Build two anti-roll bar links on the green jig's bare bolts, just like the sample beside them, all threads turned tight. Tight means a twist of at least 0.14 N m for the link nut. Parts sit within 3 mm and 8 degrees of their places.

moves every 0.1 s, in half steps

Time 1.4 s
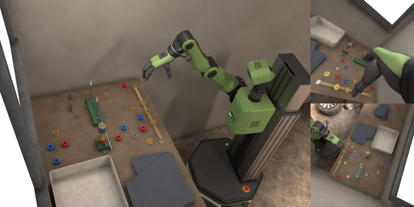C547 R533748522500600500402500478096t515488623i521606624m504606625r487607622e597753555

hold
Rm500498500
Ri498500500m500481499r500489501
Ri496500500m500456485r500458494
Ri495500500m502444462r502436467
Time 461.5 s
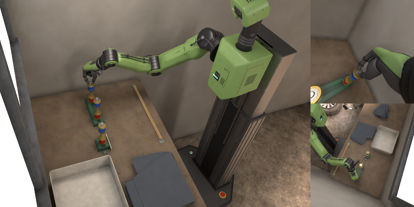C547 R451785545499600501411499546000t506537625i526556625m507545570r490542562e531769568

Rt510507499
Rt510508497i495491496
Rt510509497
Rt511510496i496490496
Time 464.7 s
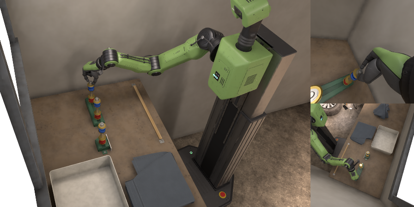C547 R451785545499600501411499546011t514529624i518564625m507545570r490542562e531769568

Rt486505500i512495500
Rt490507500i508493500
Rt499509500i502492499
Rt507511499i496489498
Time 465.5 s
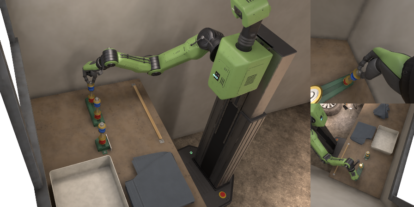C547 R451785545499600501411499546000t506537625i525556626m507545570r490542562e531769568

Ri496491496
Rt511509497i495490496
Rt511510496i495490495
Rt510512496i495489496
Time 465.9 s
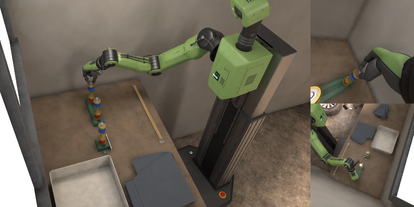C547 R451785545499600501411499546003t511533625i520559626m507545570r490542562e531769568

Rt509513496
Rt508514496
Rt503499500i499501500
Rt502496500i499504500
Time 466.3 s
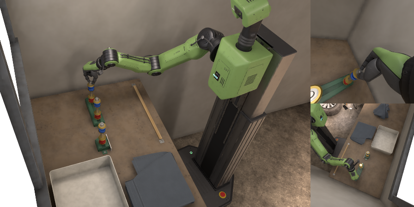C547 R451785545499600501411499546006t516532625i515560626m507545570r490542562e531769568

Rt501496500i499505500
Rt497497499i503503499
Rt491500500i508500500
Rt487504500i512496500
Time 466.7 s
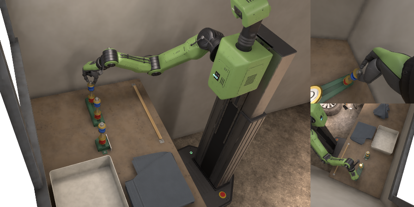C547 R451785545499600501411499546011t511529625i520563626m507545570r490542562e531769568

Rt488506500i511495500
R500500500t495508499i505493499
Rt504511499i498490498
Rt510513498i494487496
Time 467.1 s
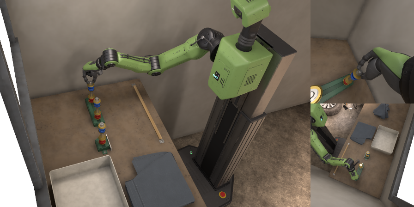C547 R451785545499600501411499546000t505538624i527555625m507545570r490542562e531769568

Rt511508499i494490497
Ri495492497
Rt511507499
Rt510508498i496491496
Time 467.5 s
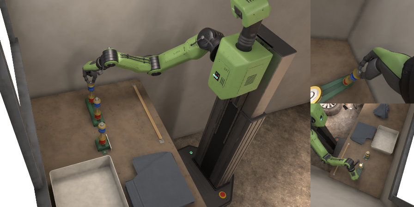C547 R451785545499600501411499546000t507536625i524557626m507545570r490542562e531769568

Rt511509497i496490496
Rt511510496i496490495
Ri496489496
Rt510512496
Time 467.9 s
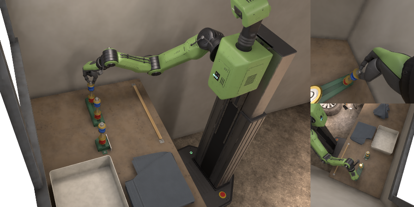C547 R451785545499600501411499546004t512533625i519559626m507545570r490542562e531769568

Ri498488496
Rt504500500i498501500
Rt503497500i498503500
Rt502496500i499505500
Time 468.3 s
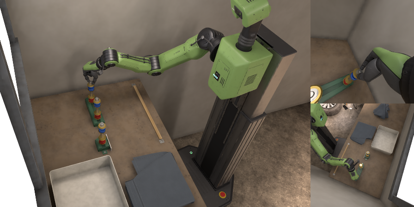C547 R451785545499600501411499546008t516531625i516561626m507545570r490542562e531769568

Rt499497499i500504499
Rt493499500i506502500
Rt488502500i511498500
Rt487505500i512494500
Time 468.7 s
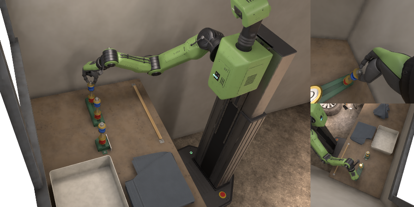C547 R451785545499600501411499546010t508530625i523563626m507545570r490542562e531769568

R500500500t492507499i507493499
Rt500509499i500491498
Rt507512498i495489497
Rt510512498i494488496
